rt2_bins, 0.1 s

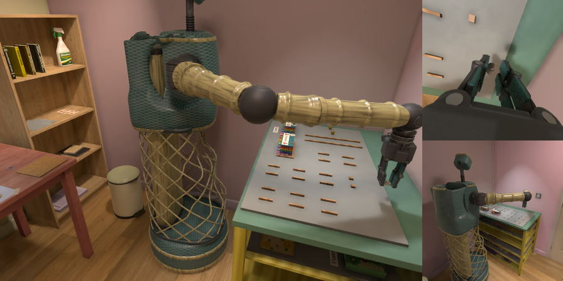R 898 -457 120, 1 0 -100, 99 -12 1, 25. Base. Camera 470 -1342 632, -20 88 -43, 97 23 0

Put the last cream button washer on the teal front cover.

0 116 140 129 128 128 128 218 128 128 128
